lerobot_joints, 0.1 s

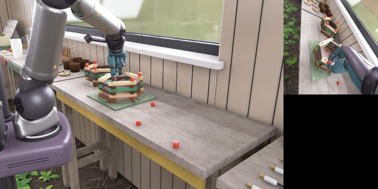R joints 56 27 96 116 -6 35 -35, 375 245 138, 0 3 -100, 31 95 3, 9, tips 15 38 124, 22 64 125, 3 61 125, -10 40 66, -22 39 60. Torso joints 516. Base. Camera 91 -819 422, 34 88 -32, 93 -36 -1
{"j1.pos": 56.3, "j2.pos": 26.9, "j3.pos": 96.3, "j4.pos": 116.0, "j5.pos": -5.8, "j6.pos": 35.1, "j7.pos": -35.1, "grip.pos": 10, "thumb_x.pos": 15.5, "thumb_y.pos": 38.2, "thumb_z.pos": 124.2, "index_x.pos": 21.8, "index_y.pos": 63.7, "index_z.pos": 125.3, "middle_x.pos": 3.3, "middle_y.pos": 61.2, "middle_z.pos": 124.7, "ring_x.pos": -10.0, "ring_y.pos": 39.8, "ring_z.pos": 66.3, "little_x.pos": -21.6, "little_y.pos": 39.2, "little_z.pos": 59.7, "t1.pos": 516.1, "forward.pos": 0.0, "left.pos": 0.0, "turn_left.pos": 0.0}

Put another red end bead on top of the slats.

{"j1.pos": 53.2, "j2.pos": 25.6, "j3.pos": 95.4, "j4.pos": 115.2, "j5.pos": -5.0, "j6.pos": 33.8, "j7.pos": -33.4, "grip.pos": 0, "thumb_x.pos": 16.0, "thumb_y.pos": 50.9, "thumb_z.pos": 119.8, "index_x.pos": 21.0, "index_y.pos": 55.6, "index_z.pos": 123.0, "middle_x.pos": 4.0, "middle_y.pos": 56.2, "middle_z.pos": 122.6, "ring_x.pos": -10.1, "ring_y.pos": 40.4, "ring_z.pos": 66.3, "little_x.pos": -21.4, "little_y.pos": 39.3, "little_z.pos": 59.7, "t1.pos": 516.1, "forward.pos": -0.1, "left.pos": 0.0, "turn_left.pos": 0.0}
